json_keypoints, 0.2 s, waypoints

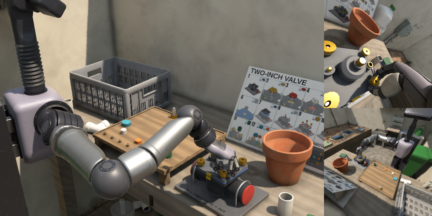R 444 -423 121, 0 1 -100, 68 -73 -1, 20, tips 12 24 104, 20 56 105, 5 56 105, -8 34 55. Base. Camera -179 -1133 768, 47 78 -42, 85 -53 -4
{"arm": {"points": [443.6, -424.3, 241.3, 430.5, -408.5, 121.4, 457.8, -437.6, 121.2], "thumb": [12.3, 23.8, 104.3], "index": [20.0, 56.2, 105.1], "middle": [4.9, 56.3, 105.1], "ring": [-8.3, 33.9, 54.6]}, "base": [0.0, 0.0, 0.000]}

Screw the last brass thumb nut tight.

{"arm": {"points": [444.0, -424.1, 241.5, 442.9, -411.6, 121.5, 446.7, -435.3, 121.4], "thumb": [14.0, 34.5, 101.5], "index": [19.0, 50.3, 104.1], "middle": [4.8, 50.3, 103.3], "ring": [-8.3, 33.9, 53.1]}, "base": [-0.1, 0.0, 0.000]}
